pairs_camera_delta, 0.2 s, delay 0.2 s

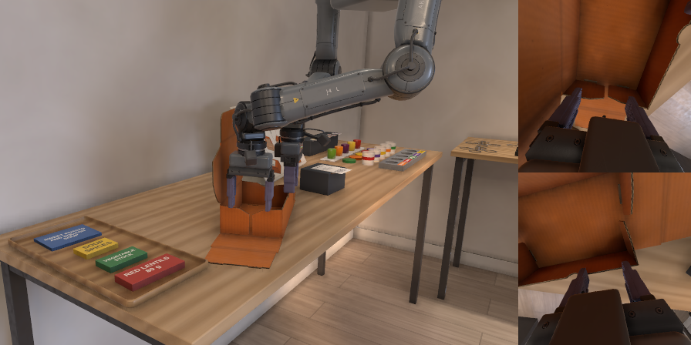R 88 34 1160, -1 97 24, 20 -23 95, 60. L -22 74 1010, -3 97 25, 98 8 -17, 79. Base. Camera 402, 2 -97 -24

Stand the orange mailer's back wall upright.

R: position x=+0 y=+11 z=+5 rotation rx=-0.2 ry=+0.3 rz=+0.3 grip=-1 | L: position x=+10 y=+11 z=+0 rotation rx=-0.3 ry=+0.3 rz=-1.1 grip=-18 | base forward=+0 left=+0 turn_left=+0.0
